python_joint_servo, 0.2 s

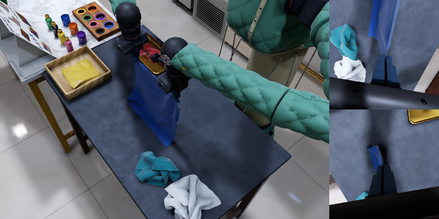R joints 96 40 -99 118 -85 85 160, 645 -85 250, -6 -1 -100, -99 -13 6, 2. L joints 103 50 -103 125 97 -83 -10, 616 166 273, -5 0 -100, -99 -11 5, 2. Torso joints 726. Base. Camera 992 712 1104, -30 -50 -81, -86 51 0
right.servo_j([1.678, 0.698, -1.720, 2.067, -1.489, 1.477, 2.798])
right.gripper.move(0.002)
left.servo_j([1.790, 0.866, -1.802, 2.176, 1.694, -1.448, -0.174])
left.gripper.move(0.002)
torso.move(0.726)
base.move(0.000, 0.000, 0.000)

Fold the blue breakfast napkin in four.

right.servo_j([1.658, 0.712, -1.727, 2.114, -1.498, 1.469, 2.812])
right.gripper.move(0.003)
left.servo_j([1.765, 0.877, -1.807, 2.219, 1.687, -1.435, -0.142])
left.gripper.move(0.004)
